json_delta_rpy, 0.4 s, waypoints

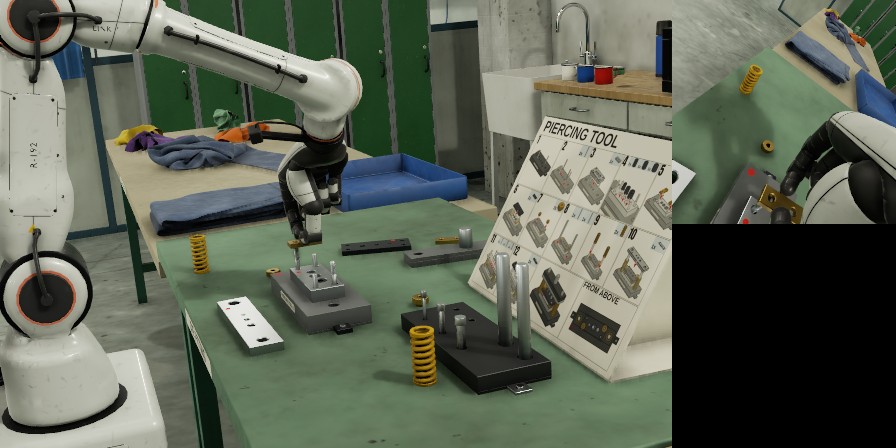R 466 148 93, -2 -1 -100, 1 100 -1, 6, tips 24 46 155, 25 83 157, 9 64 89, -14 61 79, -31 59 72. Base. Camera 128 -1206 469, 27 93 -24, 95 -30 -9

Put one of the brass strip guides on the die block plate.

{"arm": {"position": {"x": -0.3, "y": 0.7, "z": -8.0}, "grip": 0.00, "thumb": {"thumb_x": 1.2, "thumb_y": 13.0, "thumb_z": -6.1}, "index": {"index_x": 2.3, "index_y": -12.8, "index_z": -6.6}, "middle": {"middle_x": 0.0, "middle_y": 0.0, "middle_z": -0.1}, "ring": {"ring_x": -0.4, "ring_y": -0.4, "ring_z": 0.2}, "little": {"little_x": 0.7, "little_y": -0.3, "little_z": 0.7}}, "base": {"forward": -0.1, "left": -0.1, "turn_left": 0.0}}
